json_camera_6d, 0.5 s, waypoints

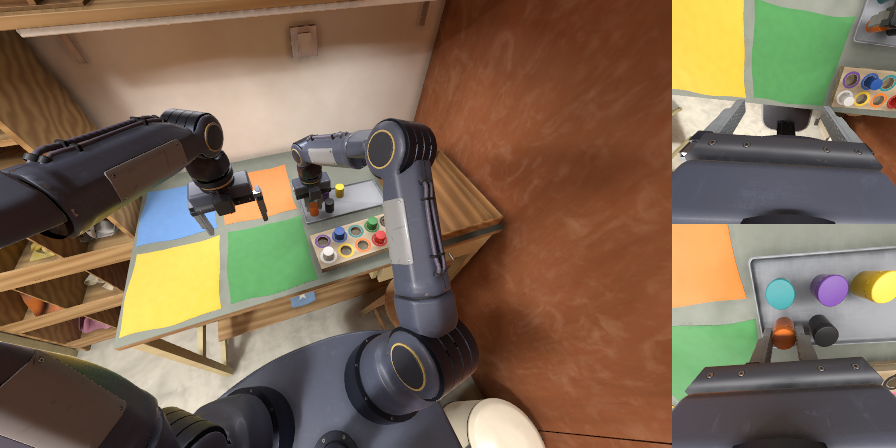R -75 -60 835, 0 61 80, 94 -26 20, 31. L -223 -5 561, 0 60 80, 94 -27 21, 110. Base. Camera 674, 0 -60 -80
{"right": {"position": [-0.075, -0.060, 0.835], "rotation": [-0.335, -0.751, 0.569, 0.942, -0.265, 0.205], "gripper": 0.031}, "left": {"position": [-0.223, -0.005, 0.561], "rotation": [-0.342, -0.749, 0.567, 0.940, -0.272, 0.207], "gripper": 0.110}, "base": [0.000, 0.000, 0.000]}

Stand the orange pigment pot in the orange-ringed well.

{"right": {"position": [-0.069, -0.098, 0.776], "rotation": [-0.335, -0.751, 0.569, 0.942, -0.265, 0.205], "gripper": 0.028}, "left": {"position": [-0.223, -0.005, 0.561], "rotation": [-0.342, -0.749, 0.568, 0.940, -0.272, 0.207], "gripper": 0.110}, "base": [0.000, 0.000, 0.000]}
